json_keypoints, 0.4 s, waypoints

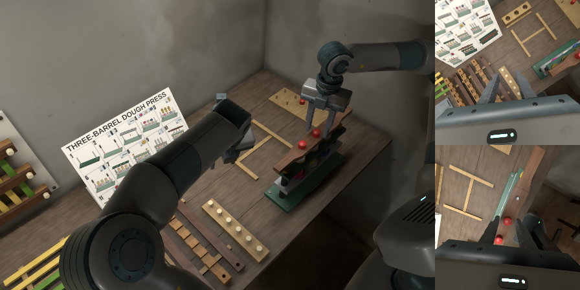R 467 -323 251, 0 0 -100, -96 -26 0, 46. L 544 9 314, 34 -16 -93, -43 -90 0, 47. Base. Camera 113 351 997, 53 -41 -75, -66 -75 -6
{"right": {"points": [466.5, -323.1, 370.6, 498.4, -313.9, 250.8, 435.2, -331.2, 250.5]}, "left": {"points": [503.4, 28.7, 425.1, 529.2, -20.5, 313.6, 558.0, 39.5, 313.7]}, "base": [0.0, 0.0, 0.000]}

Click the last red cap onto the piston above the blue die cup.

{"right": {"points": [501.1, -362.6, 393.8, 534.1, -355.7, 274.0, 471.7, -375.7, 273.6]}, "left": {"points": [503.0, 29.1, 425.1, 528.8, -20.1, 313.6, 557.6, 39.9, 313.7]}, "base": [0.0, 0.1, 0.001]}
